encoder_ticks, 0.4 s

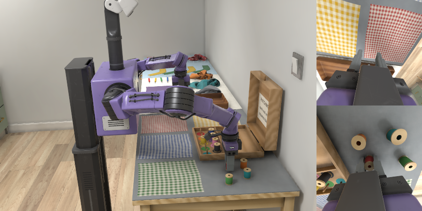R joints 111 42 48 101 -59 -71 71, 501 -214 18, 0 0 -100, -1 -100 0, 26. L joints 160 100 28 136 -47 -127 -4, 348 339 139, 0 0 -100, -100 1 0, 42. Torso joints 669. Base. Camera 230 -1493 762, -1 94 -34, 100 -1 -5
3307,2526,2594,3203,1371,1242,2856,26,3867,3186,2362,3593,1518,602,2004,42,669,0,0,2048

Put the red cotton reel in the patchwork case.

3339,2533,2596,3214,1400,1217,2860,22,3867,3188,2363,3593,1518,601,2005,42,669,0,0,2048
